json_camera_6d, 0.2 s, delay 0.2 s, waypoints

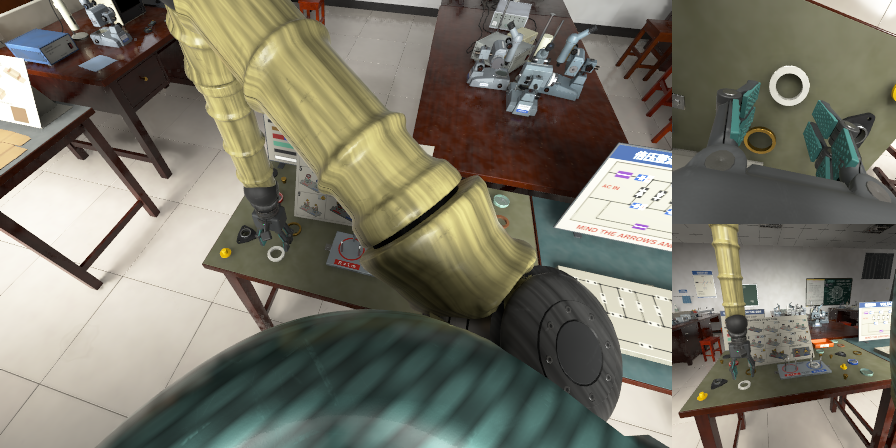R -187 50 944, 0 60 80, -96 -22 16, 66. Base. Head -38 54. Camera 832, 0 -59 -81
{"arm": {"position": [-0.187, 0.050, 0.944], "rotation": [-0.271, 0.774, -0.573, -0.963, -0.216, 0.163], "gripper": 0.066}, "base": [0.000, 0.000, 0.000], "head": [-0.663, 0.937]}

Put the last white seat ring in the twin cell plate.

{"arm": {"position": [-0.189, 0.074, 0.974], "rotation": [-0.265, 0.772, -0.578, -0.964, -0.208, 0.164], "gripper": 0.066}, "base": [0.000, 0.000, 0.000], "head": [-0.663, 0.936]}
